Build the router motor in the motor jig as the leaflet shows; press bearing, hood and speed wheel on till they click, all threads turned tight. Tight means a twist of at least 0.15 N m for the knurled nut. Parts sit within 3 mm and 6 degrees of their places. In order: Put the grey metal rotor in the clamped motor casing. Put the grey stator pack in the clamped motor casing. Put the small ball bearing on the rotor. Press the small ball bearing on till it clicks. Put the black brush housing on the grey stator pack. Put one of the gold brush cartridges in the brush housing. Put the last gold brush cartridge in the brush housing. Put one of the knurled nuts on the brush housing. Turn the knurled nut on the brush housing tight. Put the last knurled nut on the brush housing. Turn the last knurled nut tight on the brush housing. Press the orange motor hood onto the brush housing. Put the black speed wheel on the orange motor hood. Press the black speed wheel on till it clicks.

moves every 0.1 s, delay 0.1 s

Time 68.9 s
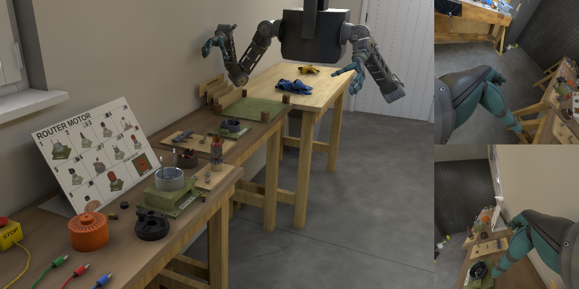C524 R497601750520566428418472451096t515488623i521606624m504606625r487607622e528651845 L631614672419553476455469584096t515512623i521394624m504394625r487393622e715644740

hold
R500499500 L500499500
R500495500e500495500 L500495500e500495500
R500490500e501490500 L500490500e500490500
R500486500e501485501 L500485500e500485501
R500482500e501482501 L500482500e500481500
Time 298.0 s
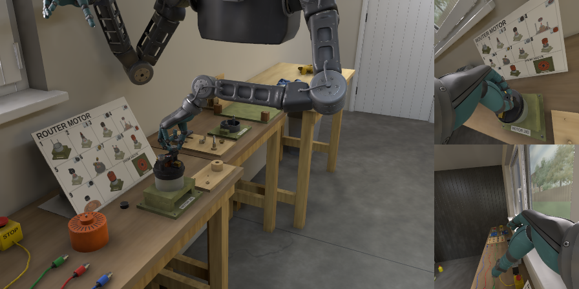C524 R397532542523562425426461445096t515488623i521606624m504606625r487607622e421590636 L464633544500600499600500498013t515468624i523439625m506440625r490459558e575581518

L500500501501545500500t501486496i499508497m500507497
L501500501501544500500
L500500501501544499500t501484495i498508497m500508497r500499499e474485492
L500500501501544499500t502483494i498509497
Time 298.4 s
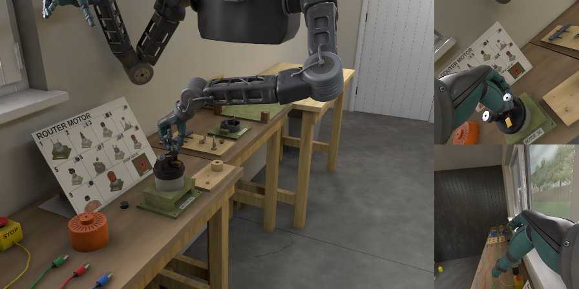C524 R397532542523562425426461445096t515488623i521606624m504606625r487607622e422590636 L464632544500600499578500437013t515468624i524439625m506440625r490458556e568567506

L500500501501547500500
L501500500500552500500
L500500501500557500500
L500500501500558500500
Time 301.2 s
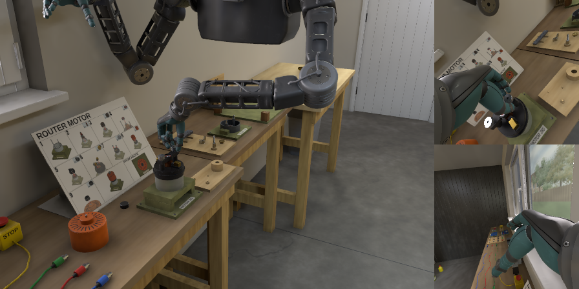C524 R397533542523562425426461445096t515488623i521606624m504606625r487607622e421590636 L464632544501600500575500433026t515474625i524432625m506433625r490460566e566573512

L500499500500451501500
L500500502500450500500
L500500500500447500500
L499500500500444500500
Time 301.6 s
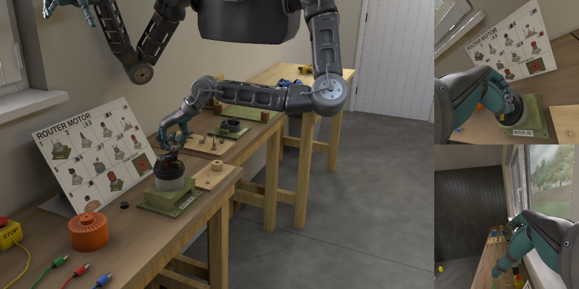C524 R397532542523562425426461445096t515488623i521606624m504606625r487607622e421590636 L464632544501600500600499500026t515474625i524432625m506433625r490460566e576584522

L499500500500443500500
L499500500499442500500e476524550
L500500500499442500500e467517546
L500500500499442499500
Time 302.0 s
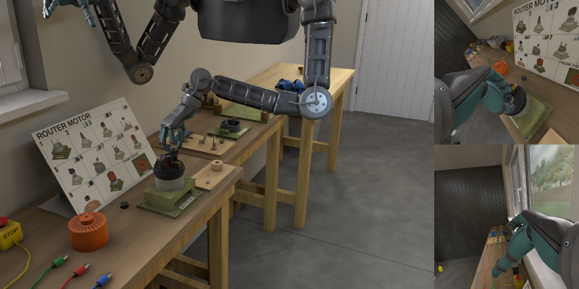C524 R397532543523562425426461445096t515488623i521606624m504606625r487607622e422590636 L464632544499600501567500574026t515474625i524432625m506433625r490460566e572596542

L500500501500445499500
L500500502500456499500e464500528
L501501501500471499500e473496507
L500500499499486499500
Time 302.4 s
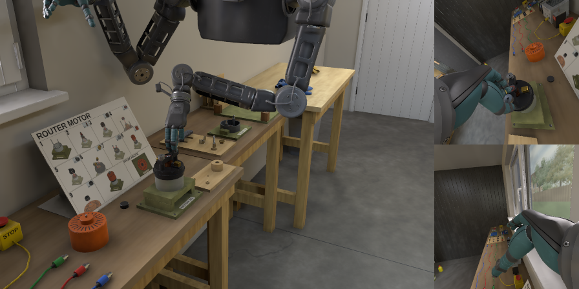C524 R397533543523562425426461445096t515488623i521606624m504606625r487607622e422591636 L464632544499600500503500600026t515474625i524432625m506433625r490460566e557599559

L500500501
L500500501500499499500
hold
hold
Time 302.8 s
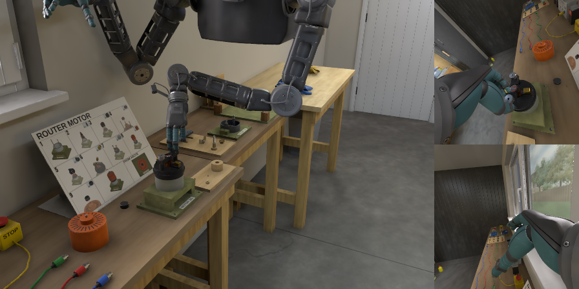C524 R397532542523562425426461445096t515488623i521606624m504606625r487607622e421591636 L464632544500600500495500600026t515474625i524432625m506433625r490460566e553599559

L500501500t500493500i500505500m500505500e500499494
L500502501e500498492
L500502500i500505500m500505500e501499494
Lt500499499i500506500m500505500
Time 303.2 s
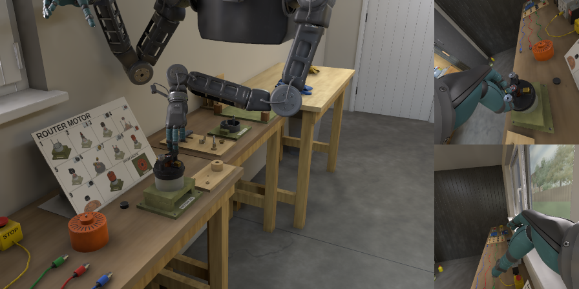C524 R397532543523562425426461445096t515488623i521606624m504606625r487607622e421591636 L464632544500600500495500600018t515470625i524437626m506437625r490460566e553598558

L500501499500502500500m500505500
L500500499500505500500t501495499i500501500m500501500e503498490
L501500500500510500500t501487497i499502498m500502498r500500499e508498485
L500500501500518500500t502481495i499505498m500505497r500500497
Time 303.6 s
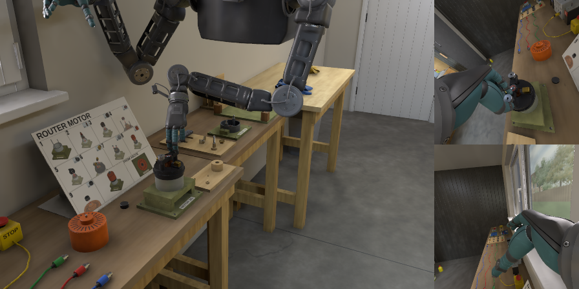C524 R397532543523562425426461445096t515488623i521606624m504606625r487607622e421591636 L464633544500600500500500600017t515471625i524439626m506439626r490460566e553598556

L500500500500534500500t502479493i498508497m499507496
L500500499500549500500t501481494i498509497r500500497
L500500499500557500500r500500497
L500499500500559500500
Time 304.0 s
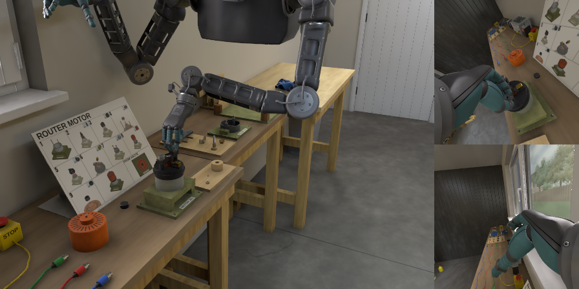C524 R397533543523562425426461445096t515488623i521606624m504606625r487607622e422591636 L464633544501600500552500585013t516467624i523439625m505440624r490460562e563597545

L500499500500559501500t499482494r500500497
L500500500500558501500
L500500501501556500500t499483494i499509497r500499497e506463451
L499500501501554500500
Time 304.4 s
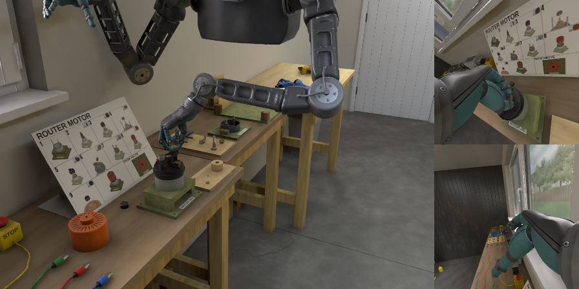C524 R397533542523562425426461445096t515488623i521606624m504606625r487607622e421591636 L464633544501600499599500517013t516467624i523439625m505439625r490460559e575587525

L499499500501550500500
L500499501501547500500r500499499
L499500501501545500500
L499500501501545500500
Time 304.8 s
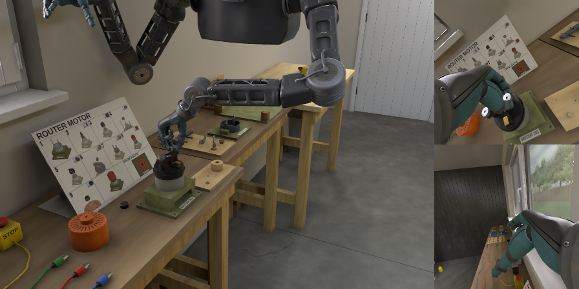C524 R397532542523562425426461445096t515488623i521606624m504606625r487607622e421591636 L464633544501600499585499448013t515467624i524439625m505439625r490458557e571571509

L500499501501546500500r499499499
L500500501501550500500
L499500501500555500500
L499500501500558500500
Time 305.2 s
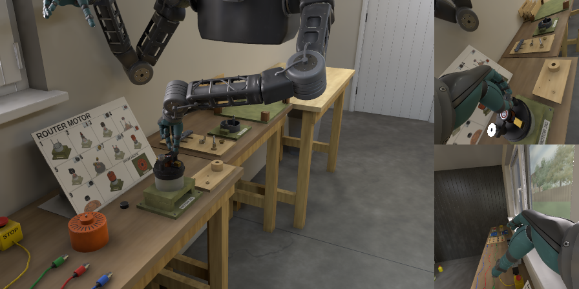C524 R397532542523562425426461445096t515488623i521606624m504606625r487607622e421591636 L464633544500600500531500405013t515467624i524439625m505439625r489457556e557566507

L500500501500558500500
L500500502500558499500
L500500502499558499500e450484523
L500499501499550499500
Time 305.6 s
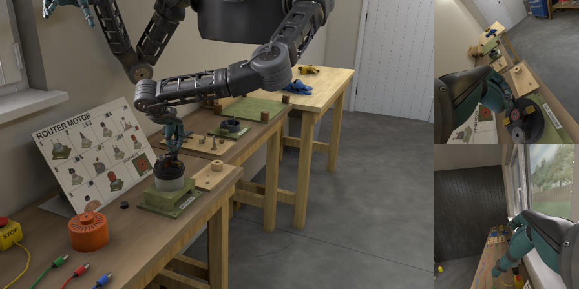C524 R397532542523562425426461445096t515488623i521606624m504606625r487607622e421591636 L464633544500600500450500414013t515467624i524439625m505440624r489457556e535562514

L500499501500537500500
L500500501500522500500t499483494
hold
hold
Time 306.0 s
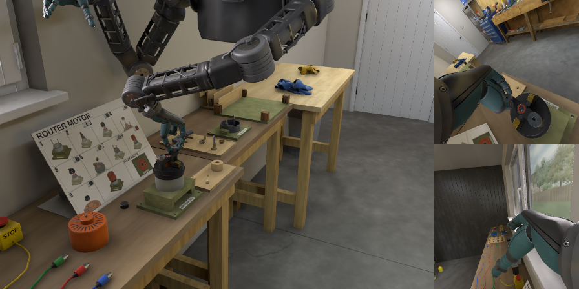C524 R397532542523562425426461445096t515488623i521606624m504606625r487607622e421591636 L464633544500600501416500445013t515467624i524439625m505440624r489457556e524557520

L500499501499498500500t499485495i498508498m500506498
L500499501499495500500t499493498i499503499m500503499
L500499501500489500500t500501500i500499500m500499500
L500498501500481500500t500502500i500498500m500498500
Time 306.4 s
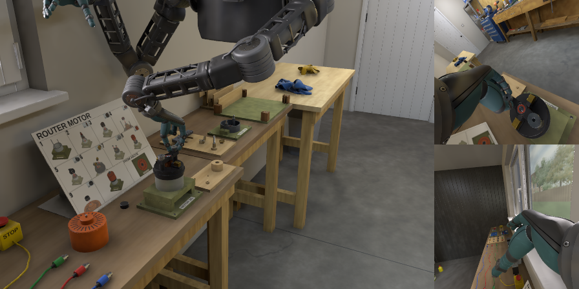C524 R397532542523562425426461445096t515488623i521606624m504606625r487607622e421591636 L464632544500600500419500441014t515468624i524439625m505439625r489457556e524558520

L500499501500466500500t500504500i500496500m500496500
L501499500500451500500t501503500i500496500m500496500
L502500499501444500500t501503500
L501500499501442501500
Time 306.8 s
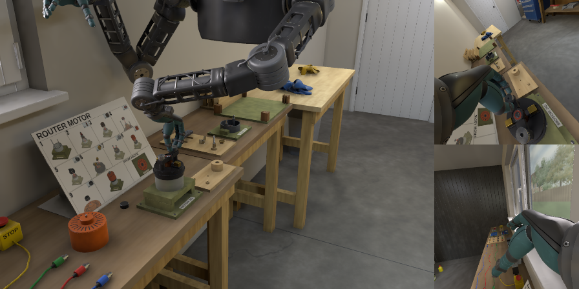C524 R397532543523562425426461445096t515488623i521606624m504606625r487607622e421591636 L464632544500600499463500407023t515472625i524434625m505435625r489457556e533562516

L500501499500442500500r500502505e555513484
L501500499500443500500m501499500r501503506
L501500500500446501500i500499500r501502507
L501500501501449501500r500500505e544513501
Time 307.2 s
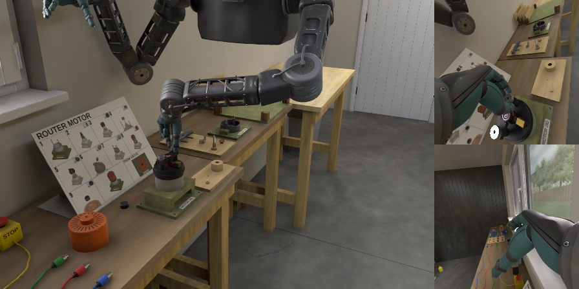C524 R397532542523562425426461445096t515488623i521606624m504606625r487607622e421591636 L464632544501600499544499410025t515474625i524433626m506434625r490460561e555568509

L500500501501452501500m500499500r500500504
L500500501500454501500
L500500500500454500500e524522518
L500500500500452500500
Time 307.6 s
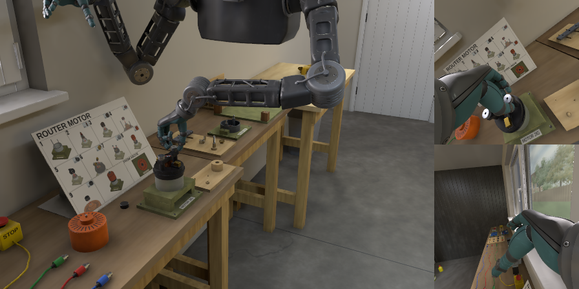C524 R397532542523562425426461445096t515488623i521606624m504606625r487607622e421591636 L464632544500600500591500459026t515474625i524433626m506433625r490460566e571573511

L500501500500450500500
L499500500500447501500
L499500500500444500500
L500500500500442500500e481531551
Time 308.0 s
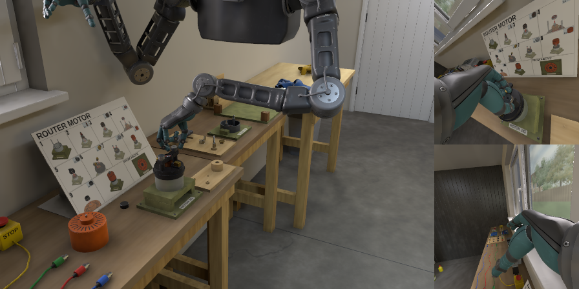C524 R397533542523562425426461445096t515488623i521606624m504606625r487607622e421590636 L464632544500600501595500532026t515474625i524433626m506433625r490460566e576586525

L500500499499441500500
L500501499499442499500
L500501501500443499500e458511549
L500501501500452499500
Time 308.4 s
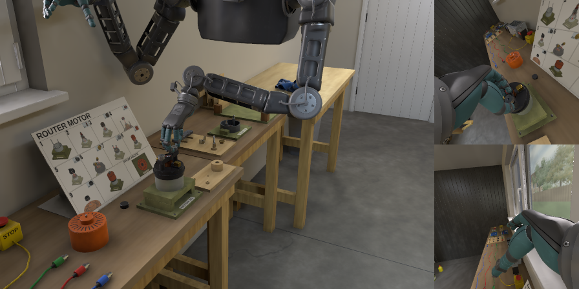C524 R397533543523562425426461445096t515488623i521606624m504606625r487607622e421591636 L464632544499600501539500592026t515474625i524433626m506433625r490460566e566598547

L501500501500464499500e468498517
L501501501500479498500
hold
L500500501
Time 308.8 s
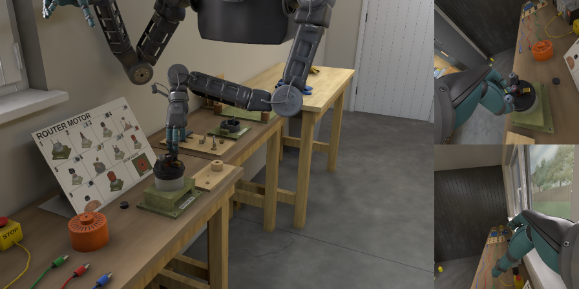C524 R397532542523562425426461445096t515488623i521606624m504606625r487607622e421591636 L464632544500600500495500600026t515474625i524433626m506432625r490460566e553598556

hold
hold
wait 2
L499500499
hold
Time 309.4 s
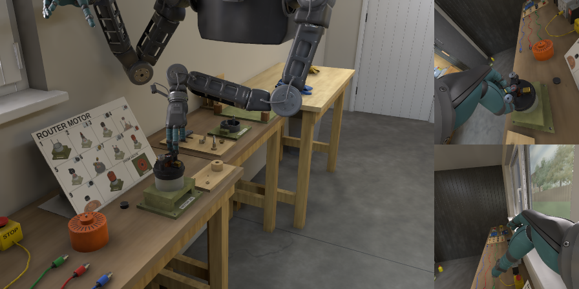C524 R397532542523562425426461445096t515488623i521606624m504606625r487607622e421591636 L464632544500600500495500600026t515474625i524433626m506433625r490460566e552598557

L500500500
hold
hold
L500501500t500494500i500506500m500504500e500498493
L500502500e500497490
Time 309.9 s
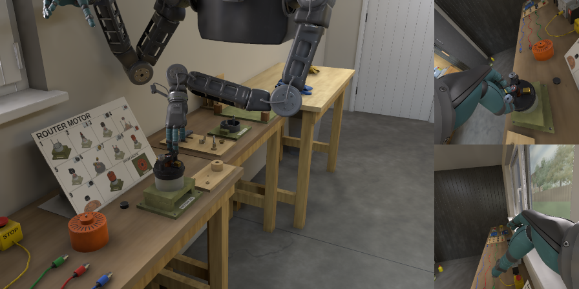C524 R397532543523562425426461445096t515488623i521606624m504606625r487607622e421591636 L464632544500600500495500600026t515473625i524433626m506433625r490460566e552598557

Li500506500m500504500
L500501500t500500499i500506500m500504501
L500501500500502500500i500506499m500504500
L500500500500504500500i500501500m500505500
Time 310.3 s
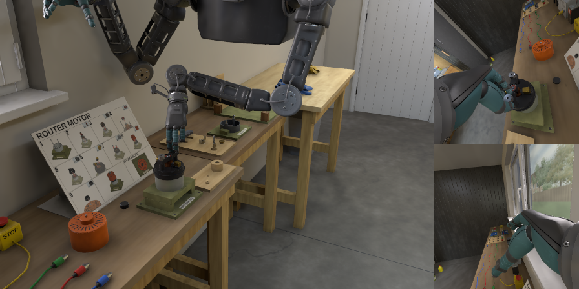C524 R397532543523562425426461445096t515488623i521606624m504606625r487607622e422591636 L464633544500600500495500600017t515471625i524440626m506438626r490460566e552597554

L500500500500510500500m500506499
L500500501500518500500t500497499i499503499m500501499
L500500501500535500500t500491498i498507498m500503498r500500498e526496470
L500500501500549500500t500487497i498509497m500504497r500500497
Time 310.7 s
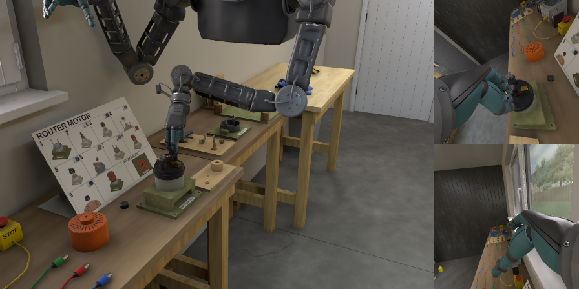C524 R397532542523562425426461445096t515488623i521606624m504606625r487607622e421591636 L464633544500600500516500599016t516471624i524440626m506440626r490460566e556597551

L500500500500556500500e538484451
L500500501500558500500t500487497m500506498r500500497
L501500501501558500500t501486496i498510497m500507497r500500497
L501500501501557500500t501485496m500508497e519466451
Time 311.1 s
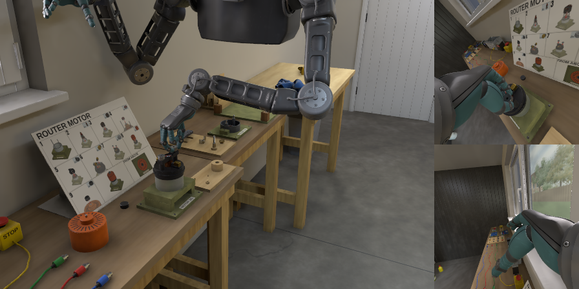C524 R397532542523562425426461445096t515488623i521606624m504606625r487607622e421591636 L464633544501600499583500555014t515469624i524441626m506440625r490460562e570591532

L501500501501555501500i498511496r500499497
L501500501501552500500
L501500500501548500500m499509496r500499497
L501500500501545500500
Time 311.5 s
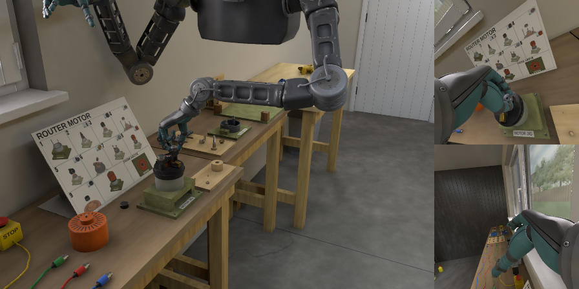C524 R397532542523562425426461445096t515488623i521606624m504606625r487607622e421591636 L464633544500600499598500480014t514469624i524442626m507440625r490459558e574576513

L501500500501544500500
L500500500500544499500t503486495r500499499
L500500499500544499500
L500500499500547499500
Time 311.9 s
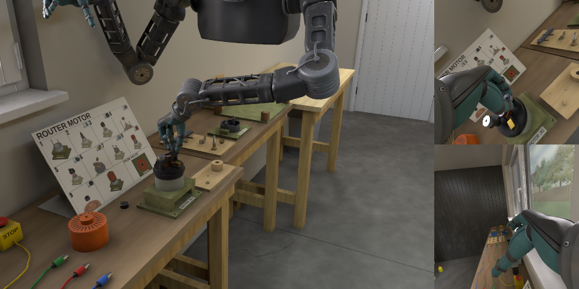C524 R397532542523562425426461445096t515488623i521606624m504606625r487607622e421591636 L464633544500600499567499425013t514469624i524442626m506440625r490458556e564565505

L500500499500552500500
L500500499500557500500
L500500499500558500500
L499500499499558500500
